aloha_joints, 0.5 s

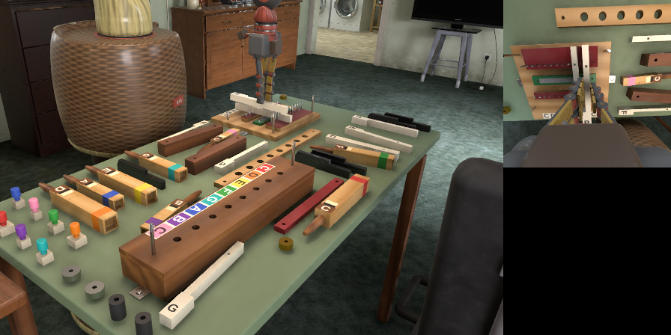R joints -6 12 41 108 -1 18 23, 456 47 98, 0 -1 -100, -27 -96 1, 12. Torso joints 265. Base. Camera 847 -1108 468, -31 84 -44, 93 35 3
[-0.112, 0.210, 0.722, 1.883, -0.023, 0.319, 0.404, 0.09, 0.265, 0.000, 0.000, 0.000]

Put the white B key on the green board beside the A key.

[-0.115, 0.251, 0.743, 1.858, -0.025, 0.282, 0.409, 0.05, 0.265, 0.000, 0.000, 0.000]
